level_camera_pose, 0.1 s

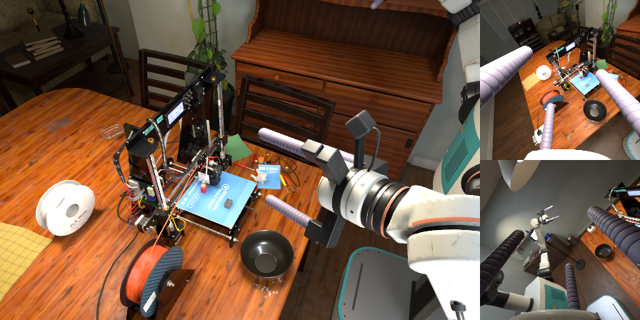R 336 254 933, -58 7 -81, -81 -2 58, 116. L 68 350 354, -59 29 75, 80 8 60, 116. Camera 1003, 0 70 71, 100 0 0
R584563483442507419419498558116 L517587338441529575580508560116

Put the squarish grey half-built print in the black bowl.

L517589340441530575580508560076
